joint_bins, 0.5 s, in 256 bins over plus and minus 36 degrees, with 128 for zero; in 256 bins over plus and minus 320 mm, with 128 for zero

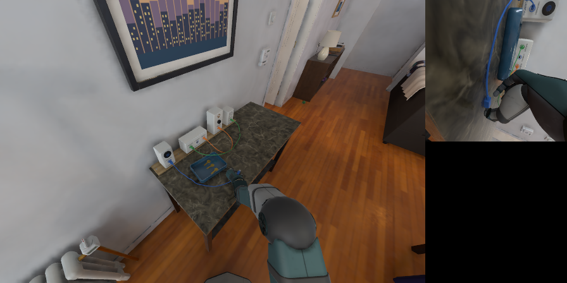R joints -78 56 97 -35 -66, 230 670 22, 66 46 -59, -57 82 0, 20, tips 15 23 124, 15 72 125, 6 43 74. Torso joints 575. Base. Head 75 45. Camera -39 252 769, 18 68 -71, 97 -26 0

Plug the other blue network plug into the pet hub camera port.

128 132 125 126 128 42 128 130 128 128 127 128 128 128 128 128 128 128 128 128 128
